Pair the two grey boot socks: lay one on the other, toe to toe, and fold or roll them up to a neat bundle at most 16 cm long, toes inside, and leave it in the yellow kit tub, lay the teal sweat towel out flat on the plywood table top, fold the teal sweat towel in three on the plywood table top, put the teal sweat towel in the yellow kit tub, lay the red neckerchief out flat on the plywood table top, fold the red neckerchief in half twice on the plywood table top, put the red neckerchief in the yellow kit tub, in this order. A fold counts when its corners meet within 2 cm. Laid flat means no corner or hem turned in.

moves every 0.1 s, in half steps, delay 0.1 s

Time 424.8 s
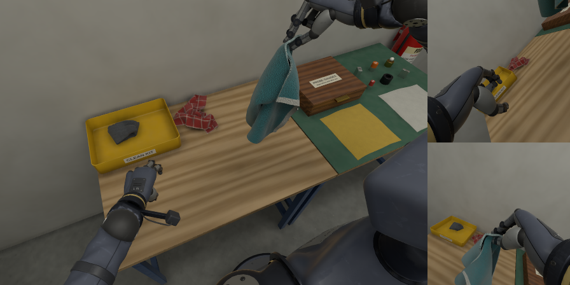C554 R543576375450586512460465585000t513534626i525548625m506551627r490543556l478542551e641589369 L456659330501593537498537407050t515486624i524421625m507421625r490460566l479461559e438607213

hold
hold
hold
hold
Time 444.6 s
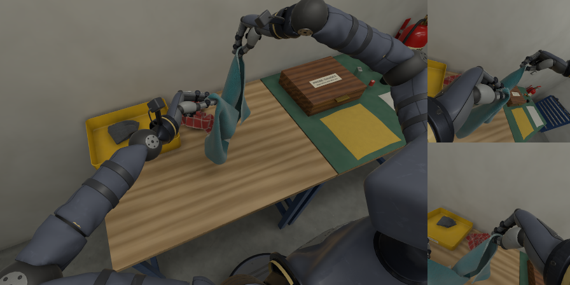C554 R517603404463592510459474587000t514536626i524548625m506550626r490543556l478542551e620599376 L494616370592524531532501405000t515460626i526448626m503451626r490457556l478458551e430608257

L489488495500508502500
R502502499 L500494498
hold
R500500500
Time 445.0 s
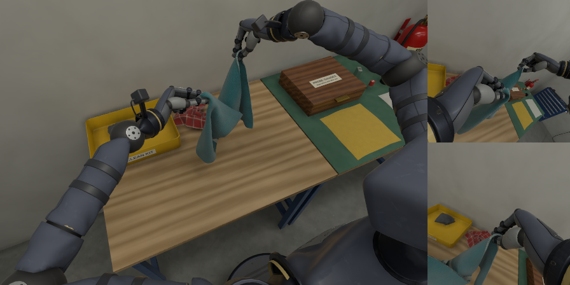C554 R517605404464593510459474587000t514536626i524548625m506550626r490543556l478542551e620599376 L491615369593526526527500404000t515460626i526448626m503451626r490457556l478458551e429609257

L500500500
hold
R503500497 L500500498
R512504493497500497500e509494498 L500502492497502505500
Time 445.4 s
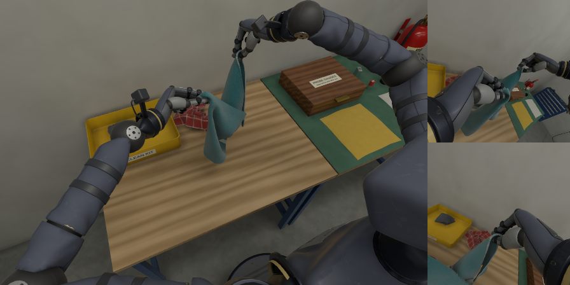C554 R517605404464593510459474587000t514536626i524548625m506550626r490543556l478542551e620599376 L491615369593526526527500404000t515460626i526448626m503451626r490457556l478458551e429609257

R524512486495500495500e521494497 L499506481493502511500
R542520473492500492500 L498512467487502519500
R557528463489500487500 L497518456483504527500
R565532457487500486500 L496520450480504530500
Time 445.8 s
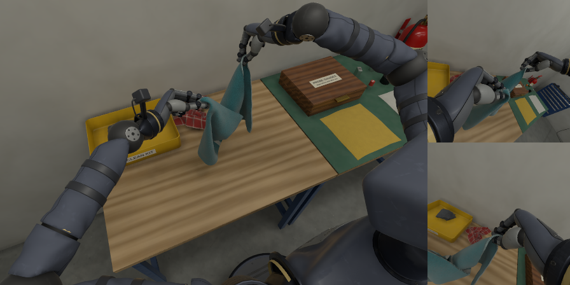C554 R524608400468595506458480588000t514536626i524548625m506549626r490543556l478542551e626599376 L491617364590537523526496403000t515460626i526448626m503451626r490457556l478458551e430604252

R567534455486500484500 L497522448478504529500
R567536457486500484500 L494524449478504531500
R567538457486500484500 L494524449479506532500
R569538458486500484500 L495524447479506532500
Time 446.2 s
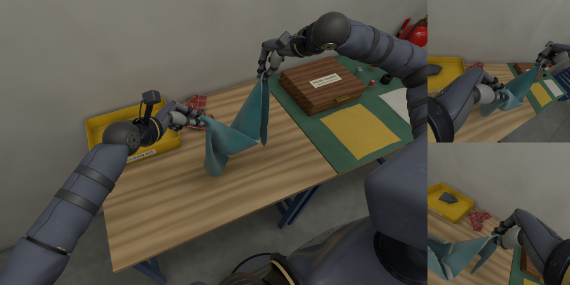C554 R538616391479598497457493590000t514536626i524548625m506549626r490543556l478542551e636601374 L489623353580559513525487404000t514460626i526448626m503451626r490457556l478458551e430600247

R569536456486500484500 L497522448479504532500
R567536455486500484500e548504483 L499522448478504531500e504478491
R567536457486500484500 L498524450478506531500
R567536457486500484500 L498524450477506533500
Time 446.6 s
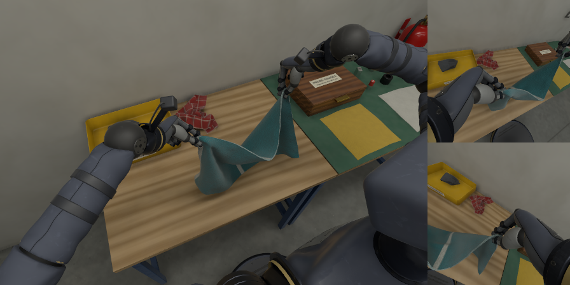C554 R553624381490599487457507590000t514536626i524548625m506549626r490543556l478542551e646603371 L488629341564577500526478406000t514460626i526448626m503451626r490457556l478458551e431597244

R567538457486500484500 L496526450478506531500
R567538457486500484500 L496526450479506532500
R567538457486500484500 L499526448479504532500
R567536455486500484500 L499526448478504531500
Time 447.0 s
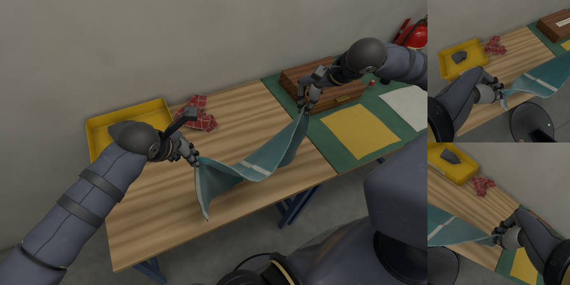C554 R568632371501597477459521589000t514536626i524548625m506549626r490543556l478542551e656606366 L486635330544588485529470409000t514460626i526448626m503451626r490457556l478458551e432594244

R569536458486500484500 L498526450478506531500e507474514
R564536459485500486500 L500526452480506530500e509472515
R559534463487500486500 L499524456482504529500
R544524472490500489500 L498518467484502521500
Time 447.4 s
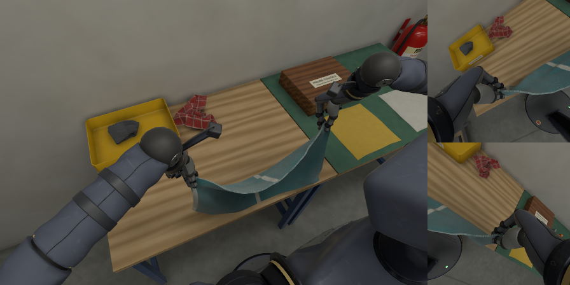C554 R583640362511594468462534586000t514536626i524548625m506549626r490543556l478542551e666609360 L485641318524592470534463413000t514460626i526448626m503451626r490457556l478458551e433589247

R527514482494500492500 L497510479490502514500
R510506492 L498504491
R502502499 L499502498
R500500500 L500500500498500500500
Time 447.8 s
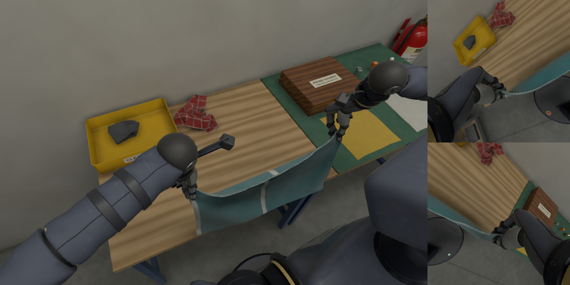C554 R588643358515592464463539585000t514536626i524548625m506549626r490543556l478542551e668610358 L485643314515592465536462415000t514460626i526448626m503451626r490457556l478458551e434588248

hold
hold
hold
hold
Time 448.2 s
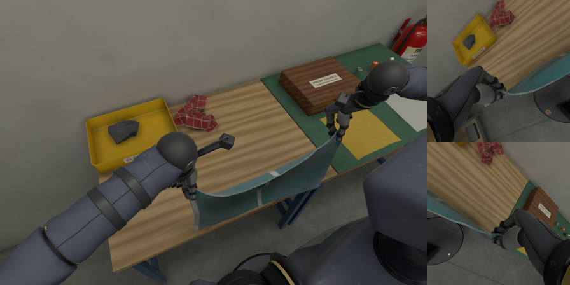C554 R588643358515592464464539585000t514536626i524548625m506549626r490543556l478542551e668610358 L485643314515592464536461415000t514460626i526448626m503451626r490457556l478458551e434587248

hold
hold
hold
hold
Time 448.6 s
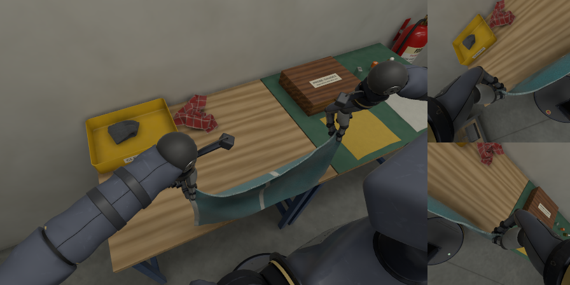C554 R588643358515592464464539585000t514536626i524548625m506549626r490543556l478542551e668610358 L485643314515592464536461415000t514460626i526448626m503451626r490457556l478458551e434587248

hold
hold
hold
hold
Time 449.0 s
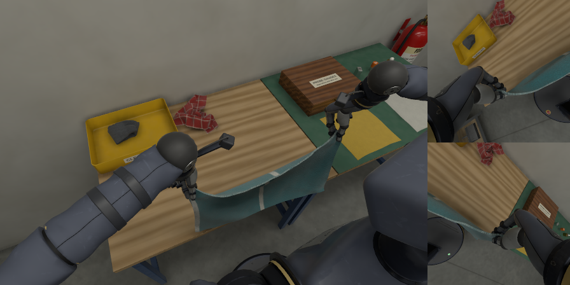C554 R588643359515592464464539585000t514536626i524548625m506549626r490543556l478542551e668610358 L485643314515592464536461415000t514460626i526448626m503451626r490457556l478458551e434587248

hold
hold
hold
hold
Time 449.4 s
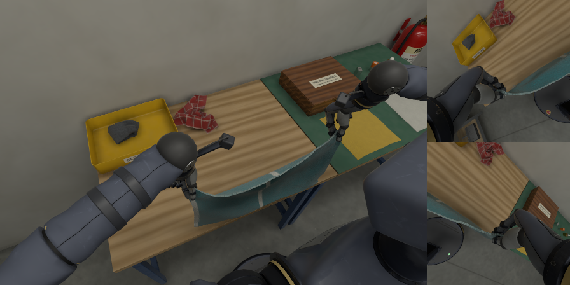C554 R588643359515592464464539585000t514536626i524548625m506549626r490543556l478542551e668610358 L485643314515592464536461415000t514460626i526448626m503451626r490457556l478458551e434587248

hold
hold
hold
hold
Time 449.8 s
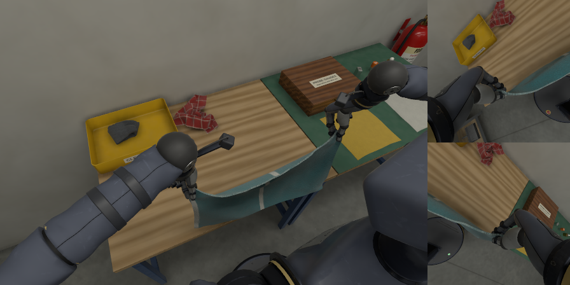C554 R588643359515592464464539585000t514536626i524548625m506549626r490543556l478542551e668610358 L485643314515592464536461415000t514460626i526448626m503451626r490457556l478458551e434587248

hold
hold
hold
hold
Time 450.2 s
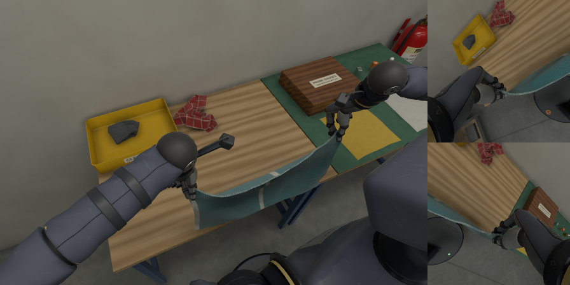C554 R588643359515592464464539585000t514536626i524548625m506549626r490543556l478542551e668610358 L485643314515592464536461415000t514460626i526448626m503451626r490457556l478458551e434587248

hold
hold
hold
hold
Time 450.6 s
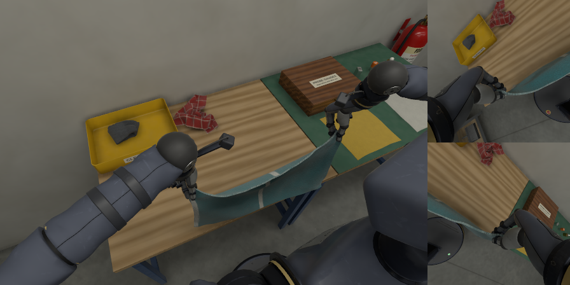C554 R588643359515592464464539585000t514536626i524548625m506549626r490543556l478542551e668610358 L485643314515592464536461415000t514460626i526448626m503451626r490457556l478458551e434587248

hold
hold
hold
hold
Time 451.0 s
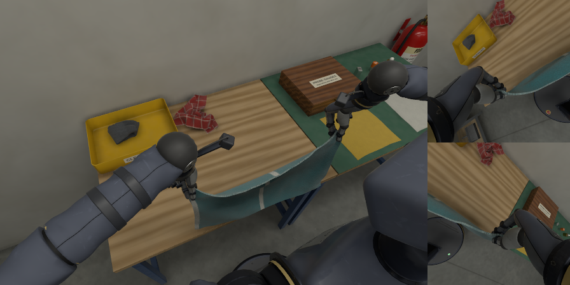C554 R588643359515592464464539585000t514536626i524548625m506549626r490543556l478542551e668610358 L485643314515592464536461415000t514460626i526448626m503451626r490457556l478458551e434587248

hold
hold
hold
hold
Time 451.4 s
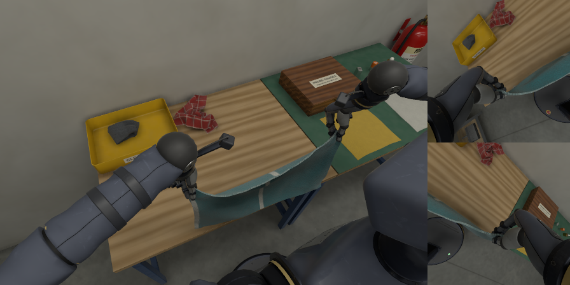C554 R588643359515592464464539585000t514536626i524548625m506549626r490543556l478542551e668610358 L485643314515592464536461415000t514460626i526448626m503451626r490457556l478458551e434587248

hold
hold
R497506514 L493508511
R490516531502500500500 L485516527502500500500
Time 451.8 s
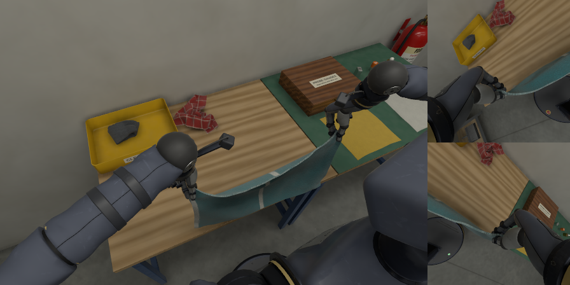C554 R588643359515592464464539585000t514536626i524548625m506549626r490543556l478542551e668610358 L484643314515592464536461415000t514460626i526448626m503451626r490457556l478458551e434588249

R482532553e489508510 L475530549
R476546570502500500500 L467544566504500501500
R472556577503500503500 L465558574503500503500
R468562577507502504500 L467562574505500503500e502508550
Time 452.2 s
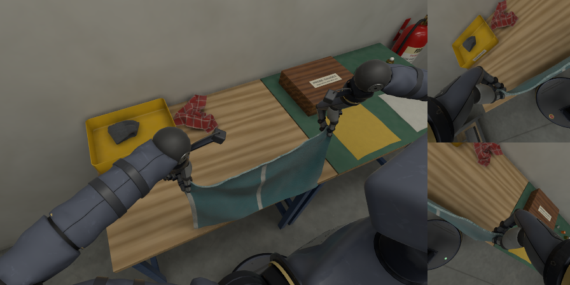C554 R584651371515592465463538585000t514536626i524548625m506549626r490543556l478542551e665613361 L479651326515593465536462415000t514460626i526448626m503451626r490457556l478458551e433589257

R469564573515500506500 L470562569515500506500e502514542
R473562567522500510500 L473562565524500510500e498518531
R475560560530500512500 L475562560530500512500
R475560558535500515500 L476560556534500513500
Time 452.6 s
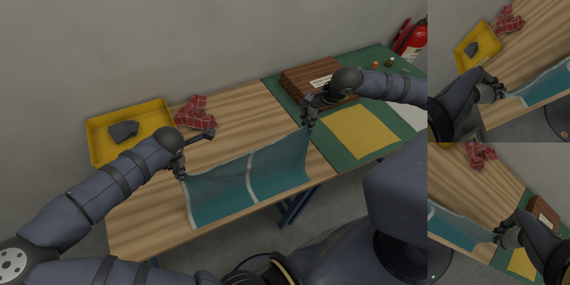C554 R577664387510596476462526589000t514536626i524548625m506549626r490543556l478542551e662619363 L472664341510597476538474411000t514460626i526448626m503451626r490457556l478458551e433593265

R475562558535500515500 L476560556535500515500
R476564560531500514500 L477564558531500514500
R476570562524500510500 L476570560525500508500
R474574563515500508500e474532512 L474574561517500506500e507538547
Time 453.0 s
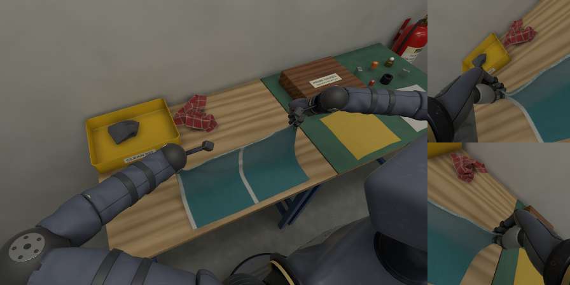C554 R572678400501600498460502592000t514536626i524548625m506549626r490543556l478542551e660626363 L467678354500600498539498408000t514459626i526448626m503451626r490457556l478458551e433601271

R471580565507500504500e463532517 L472578563e514536557
R471582565e456534520 L473582565e516540560
R474586563e450540518 L474586563e518548560
R474584561e449538516 L475584560e523550557
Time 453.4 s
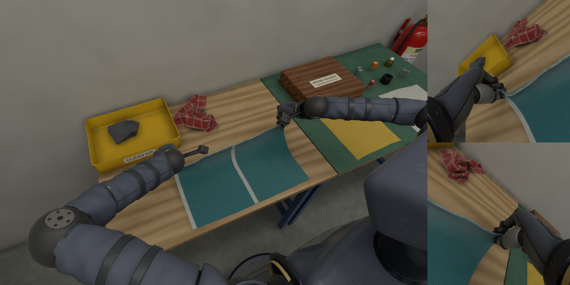C554 R566695414499600502460498592000t514536626i524548625m506549626r490543556l478542551e651633367 L461695367498600502539503408000t514459626i526448626m503451626r490457556l478458551e436610283

R478582552e450540512 L477580552e525550550
R481574543e457536508 L483574543e527548542
R489554528e468526504 L489554528e517538529
R494532515e481516501 L494532515e511524515
